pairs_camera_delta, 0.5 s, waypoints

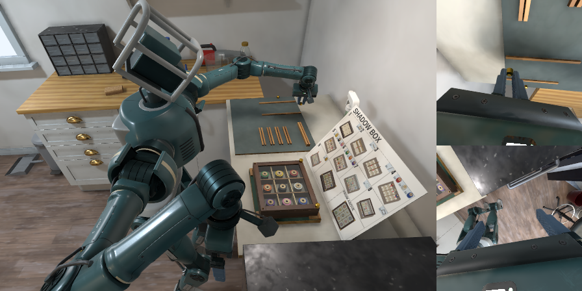R 14 215 546, 5 74 67, -17 67 -72, 110. L 424 -223 1318, 12 41 90, -98 -8 17, 14. Base. Camera 834, -5 -74 -67

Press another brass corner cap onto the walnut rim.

R: position x=+0 y=+0 z=+0 | L: position x=-43 y=+35 z=-94 rotation rx=+1.2 ry=+12.2 rz=+11.4 grip=-14 | base forward=+0 left=+0 turn_left=+0.0
